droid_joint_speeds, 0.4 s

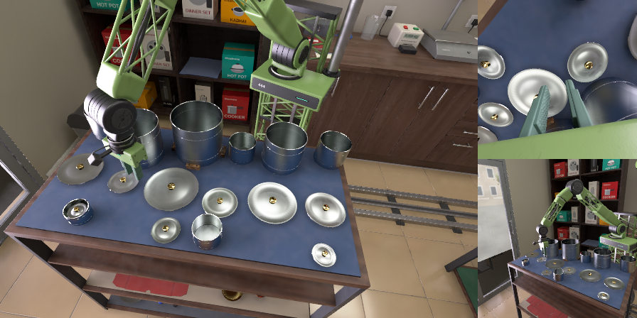R joints 10 47 95 0 38 -10, 904 -152 995, 0 0 -100, 0 -100 0, 29. Torso joints 755. Base. Camera 1196 338 1610, -62 -30 -72, -49 87 6

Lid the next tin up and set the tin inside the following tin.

[0.00, 0.00, 0.01, 0.00, 0.00, 0.00, 0.72, 0.000, -0.036, 0.088, 0.188]
